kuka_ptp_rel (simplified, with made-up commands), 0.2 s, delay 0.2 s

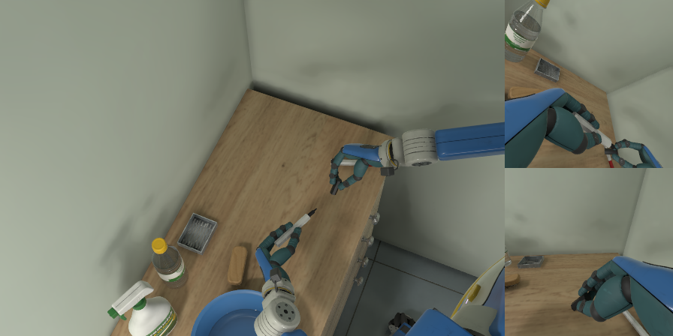R joints 14 45 -45 100 24 -30 75, 529 -120 905, 7 60 -80, 99 -13 -1, 6, tips 15 35 124, 24 56 126, 6 57 125. L joints -5 21 -17 99 73 -35 51, 504 69 971, 14 -99 -8, -86 -16 49, 5, tips 15 -35 124, 23 -55 126, 6 -56 125. Torso joints 787. Base. Camera 119 457 2247, 38 -30 -87, -71 -70 -7

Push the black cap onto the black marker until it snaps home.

R: PTP_REL {A1 -0.92, A2 0.52, A3 0.32, A4 0.18, A5 5.33, A6 3.24, A7 1.82}
R: GRIP(0.0)
L: GRIP(0.0)
